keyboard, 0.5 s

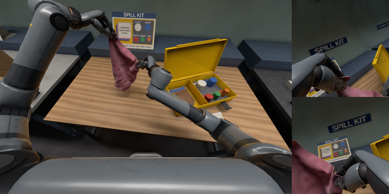R -39 354 475, -71 54 45, 41 -20 89, 0, tips 17 38 124, 24 51 125, 6 49 125, -14 43 56. L -161 210 511, 49 84 23, -36 44 -82, 0, tips 17 -38 125, 24 -53 126, 6 -52 125, -14 -43 56. Base. Head 0 55. Camera 655, 0 82 57, 100 0 0

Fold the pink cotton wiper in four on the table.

R> d25 r12 s17 k1 l13 L> a1 f29 w4 k9 e4 l4
